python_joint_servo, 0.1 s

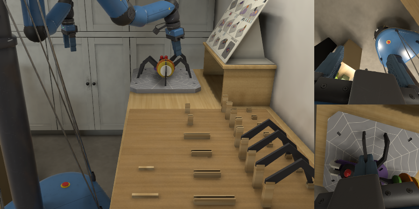R joints -20 36 61 -6 -87 27, 656 -34 137, 21 -3 -98, -12 -99 1, 5. L joints 47 -10 123 0 -112 -47, 270 420 126, 0 1 -100, 0 -100 -1, 94. Torso joints 760. Base. Camera -236 -1205 470, 51 77 -38, 84 -55 1
right.servo_j([-0.343, 0.628, 1.069, -0.101, -1.512, 0.463])
right.gripper.move(0.005)
left.servo_j([0.820, -0.183, 2.151, -0.003, -1.962, -0.822])
left.gripper.move(0.094)
torso.move(0.760)
base.move(0.000, 0.000, 0.000)

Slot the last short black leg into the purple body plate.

right.servo_j([-0.341, 0.626, 1.046, -0.095, -1.483, 0.465])
right.gripper.move(0.000)
